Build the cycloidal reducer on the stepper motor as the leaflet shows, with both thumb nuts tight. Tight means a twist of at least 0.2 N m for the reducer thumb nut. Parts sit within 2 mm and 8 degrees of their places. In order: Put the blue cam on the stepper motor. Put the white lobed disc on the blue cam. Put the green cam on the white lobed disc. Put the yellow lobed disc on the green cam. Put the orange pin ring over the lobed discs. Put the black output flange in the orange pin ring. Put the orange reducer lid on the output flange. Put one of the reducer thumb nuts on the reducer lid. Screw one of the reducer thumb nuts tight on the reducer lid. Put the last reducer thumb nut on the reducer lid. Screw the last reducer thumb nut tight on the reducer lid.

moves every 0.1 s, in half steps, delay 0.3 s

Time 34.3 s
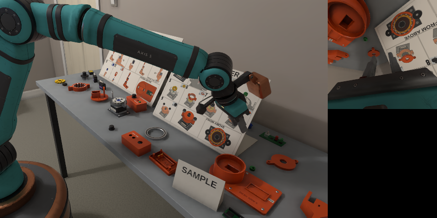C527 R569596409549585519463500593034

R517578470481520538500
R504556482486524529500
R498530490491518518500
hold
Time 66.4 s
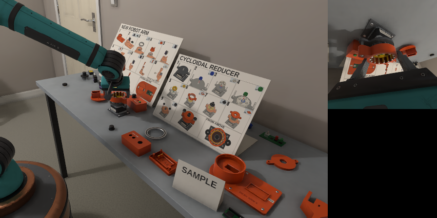C527 R453608489497580561400500494077

hold
hold
hold
hold
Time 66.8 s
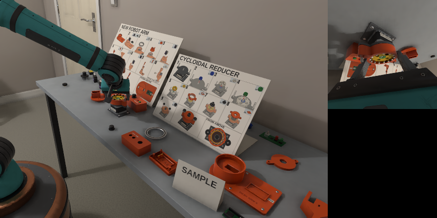C527 R453611489497580561400500494077

hold
hold
R498500499500500500510
hold
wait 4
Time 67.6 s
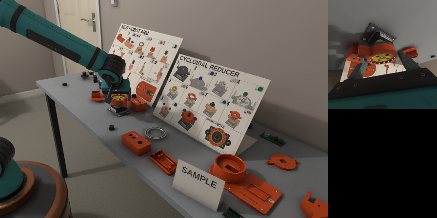C527 R453611489497580561400500494087

R496472503500512500500
R496446507500528500460
R487414522498546499460
R472400542498558499460
R452404570500560500460
R423422596502554501500
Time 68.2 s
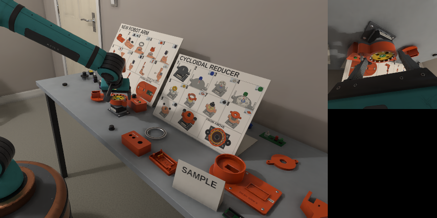C527 R453607490501580560400500502077

R420450607503542499500
R418476615503530499500
R413494620500520500500
R410506623500514500500
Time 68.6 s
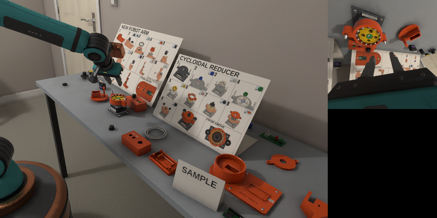C527 R446593501520581556406500533038

R409514624
R411518625503506499500
R413518626503504499500
R413514626503504499500
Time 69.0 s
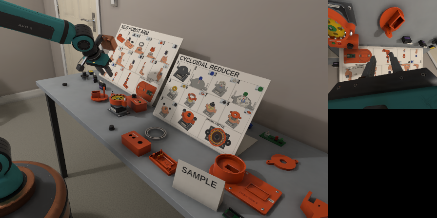C527 R434592517526581553410501544038

R413510626502504501500
R413508626502504501500
R410510627502504501500
R409514624503504499500
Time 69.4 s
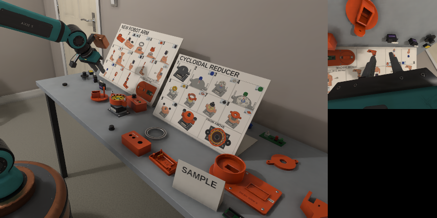C527 R421595537529580552412501547038

R407516624503504499500
R406518621502506501500
R404524620502506501500
R406526616502506501500
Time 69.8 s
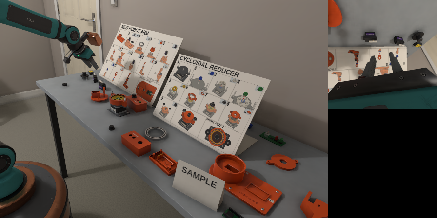C527 R405597559531580551413501550038

R413530607502506501500
R425532592502506501500
R444534568502506501500
R462532546
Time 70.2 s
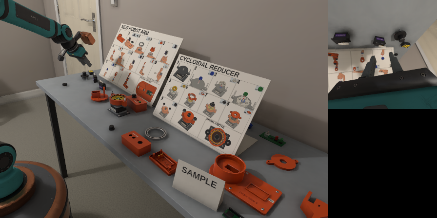C527 R391600578533580551415501553038

R479520523
R491510509500502500500
hold
hold
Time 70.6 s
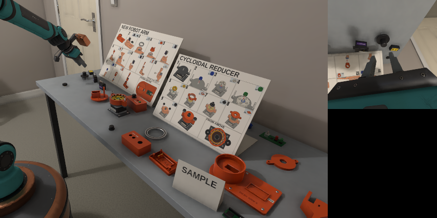C527 R382606589534580550417500556038

hold
hold
hold
hold
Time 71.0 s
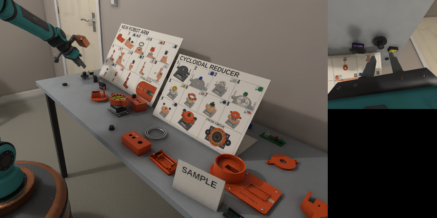C527 R381607590535580550418501557038

hold
R502498496
hold
hold
R501496498
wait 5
R503510504
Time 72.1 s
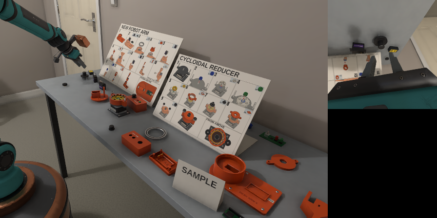C527 R382607590535580550418501557038

R505522507
R508536511502500501500
R507542513
R508542511
R505540507
R504532504
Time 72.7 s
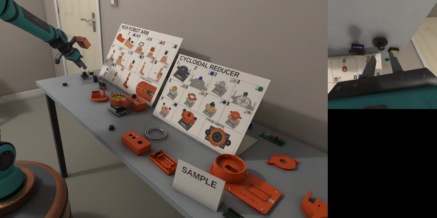C527 R382610591535580550418500557038

R502524501
R502514501
hold
hold
